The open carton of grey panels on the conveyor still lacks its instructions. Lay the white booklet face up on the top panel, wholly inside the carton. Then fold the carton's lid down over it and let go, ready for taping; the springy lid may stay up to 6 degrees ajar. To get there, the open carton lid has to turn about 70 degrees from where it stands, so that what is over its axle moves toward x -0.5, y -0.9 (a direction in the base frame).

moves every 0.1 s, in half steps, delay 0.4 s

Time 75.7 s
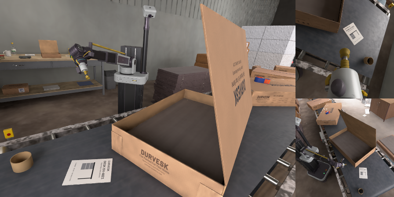C522 R419563469549571450473458413040e402533517

hold
R502510489498504505500
R507526467494508513500
R513544446491512521500
R517560427489516528500
R519570417486520531500
R520574413486520529500
R520574413487518527500
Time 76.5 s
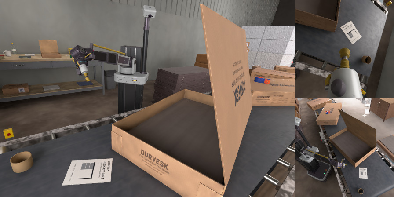C522 R419566465543573446472454416040e404535515

R520576413488514524500
R520580413491512521500
R519580415492512518500
R520582415496510517500
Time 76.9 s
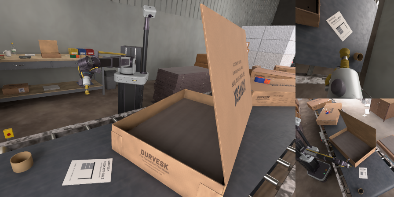C522 R424581447520574435472441424040e417546505

R520582419499506513500
R518584420502504510500
R517584423503504507500
R519588422506502504500
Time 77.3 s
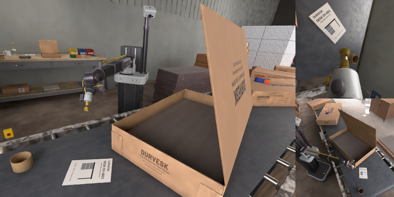C522 R428598429504571430475432431040e428562490

R517588423510500503500
R514578432511498500500
R512558448508498499500
R509538469506500500500
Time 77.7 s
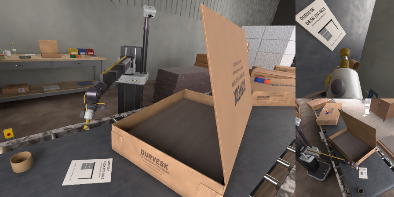C522 R432615413496572430478432431040e435577474

R504516488
hold
hold
R500500500502498499460
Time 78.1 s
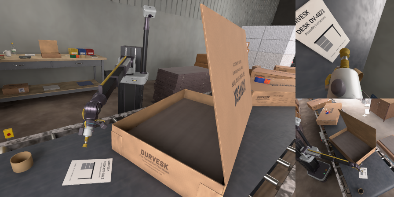C522 R435630400497576435479436426040e438590457

R500510500508500499500
R498522501516500498500
R498534501527500498500
R498540501533500498500
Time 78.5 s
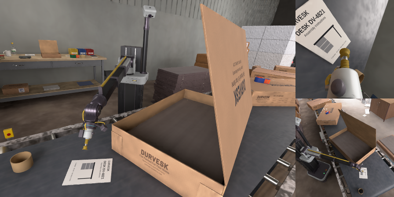C522 R435631399496577436479437425040e438591455

R498544501536500499500
R498544501536500499500
R496544501537500496500
R498544501537500496500
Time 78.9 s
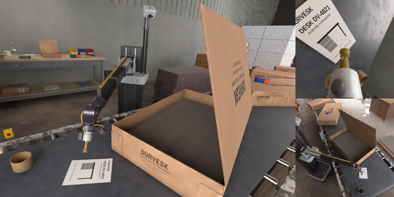C522 R435636399497585447478448417000e438592451

R498546501535500497500
R498546501534500500500
R498550501525500499500
R498550501516500498500
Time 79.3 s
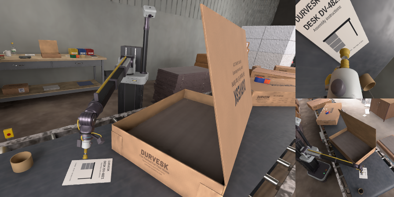C522 R434645400499596471478471407000e437595440

R498542501508500499500
R500530500
R500516500
hold
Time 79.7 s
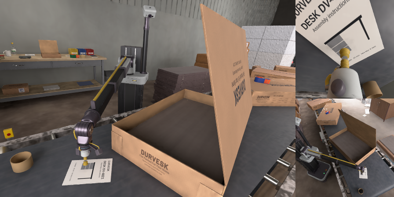C522 R434655400500600491478491403000e436602429

hold
R500478500496500501500
R500448500492500501500
R501416502483500500500
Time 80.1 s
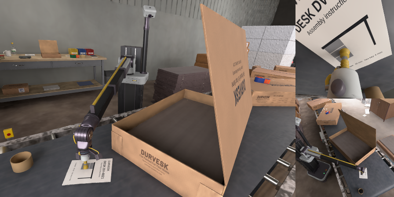C522 R434660400500600494478494403000e435608427

R501402502475500501500
R500400500468500502500
R500402500464500501500
R500402500464500501500
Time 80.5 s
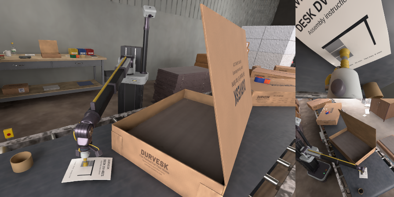C522 R434653400499600490478490403000e436603428

R500400500464500501500
R502398499462500502500
R503400501462500502500
R512398504462500502500
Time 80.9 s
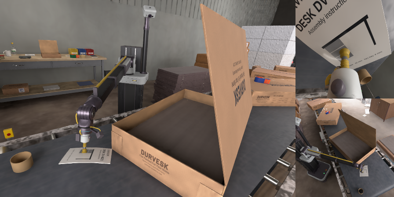C522 R434633400498595468478469408000e436587439

R523400510462498502500
R541404516464496501500
R559412524468494502500
R576428530475492501500
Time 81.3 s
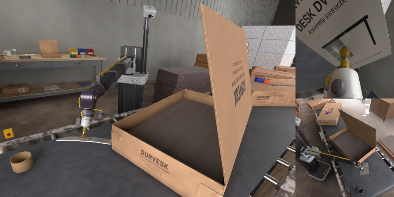C522 R434612400497583445478445419000e437573450

R591444535478490500500
R601466538487488499500
R601480540493488498500
R604490541497488499500
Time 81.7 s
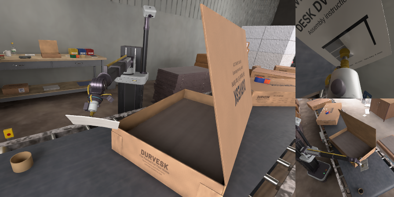C522 R444593404498568426481427434000e444562463

R607496542500488500500
R607500542500486500500
R607500542502486499500
R607504542504486499500
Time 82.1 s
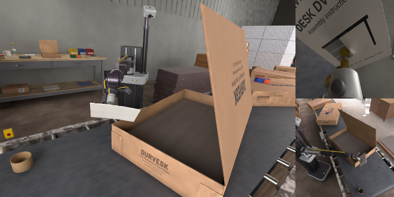C522 R465586412505561421486422439000e459558474

R607508542506488500500
R604516541509488501500
R604524541514486503500
R599536539521486505500
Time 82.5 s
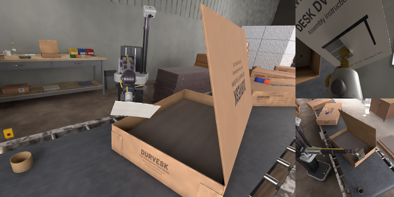C522 R487586421512562422492423437000e475557483

R591546535526488507500
R581554531531490507500
R568560527535492508500
R554564522536494510500
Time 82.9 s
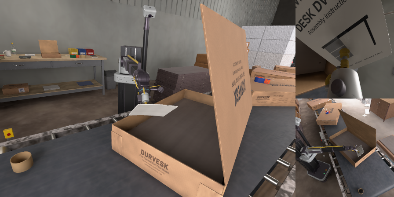C522 R508590430517568429499428431000e492558489

R543562517536494510500
R533560513534496510500
R530560510534496510500
R528560511532496511500
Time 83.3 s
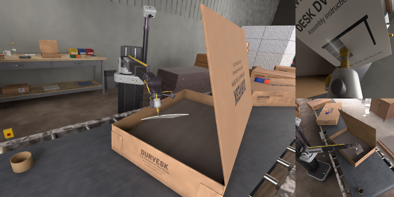C522 R524602437517583447508445417000e507561487

R528558511532496511500
R526556511531496509500
R526558511531496509500
R525562510530498510500
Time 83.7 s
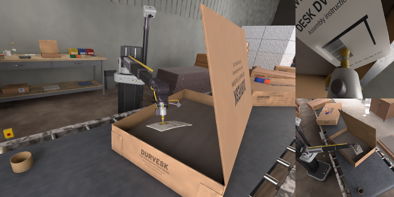C522 R532615439511595469515468406000e517568479

R522562507524498508500
R512556504515498505500
R503548503
R500534500
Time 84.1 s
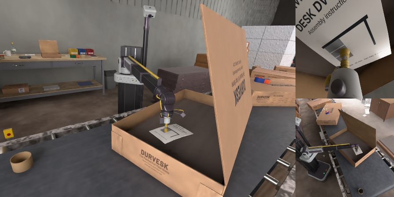C522 R537627442503600491519491402000e525576470

R500524500
R500514500
hold
hold
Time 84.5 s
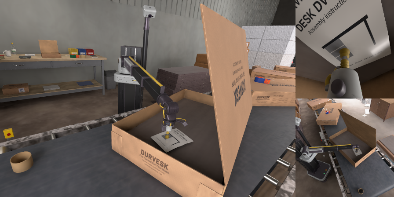C522 R539638443500600500520500402000e530586466

R498494501500500500530
R498482501
R500464500497500499500
R503450501492500497500
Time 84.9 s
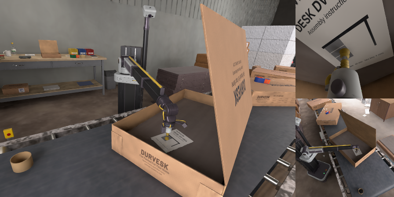C522 R539640442500600500520500402000e530589466

R509434507484500493500
R518422514477498490500
R530418521471496486500
R535418523467494483500
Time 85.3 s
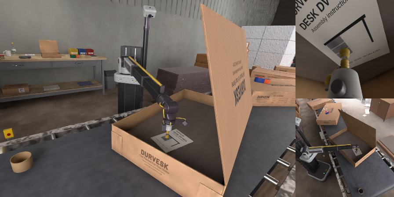C522 R539635443501600499520498402040e530586466

R538420526466494483500
R538418526466494483500
R541416527466496483500
R541410527467494483500
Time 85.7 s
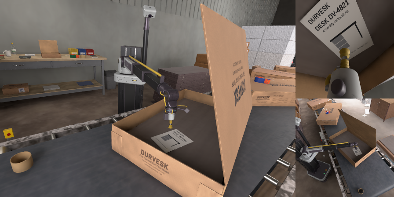C522 R544619446509598482521480404040e530573476

R544404530469494482500
R544402530472494483500
R546400529477494485500
R547398531480492486500
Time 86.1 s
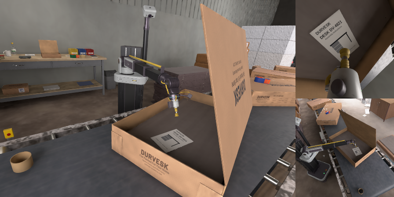C522 R552602451522589459520455413040e531561492

R544398530484492487500
R544400530487492490500
R544400530493492492500
R543398528495494493500
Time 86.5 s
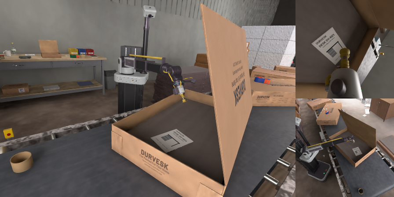C522 R561581458533577445518438424040e533549505

R543396528495494493500
R546398529496492495500
R544400530498492494500
R541398529498492494500
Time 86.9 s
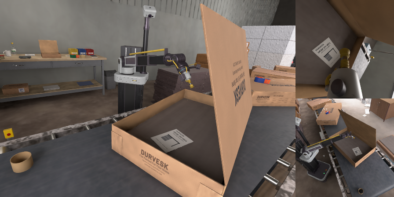C522 R570561464542570442518431430040e538534513

R543398528498492494500
R543398528498492494500
R543396528498492494500
R542396526496494495500
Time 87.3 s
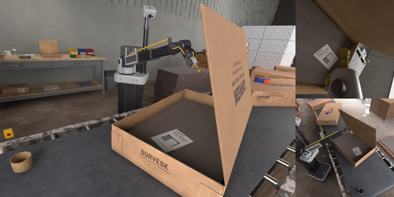C522 R579539470547567442518429432040e543516518

R540396521496494495500
R538394515499494496500
R537392511499494496500
R536390505
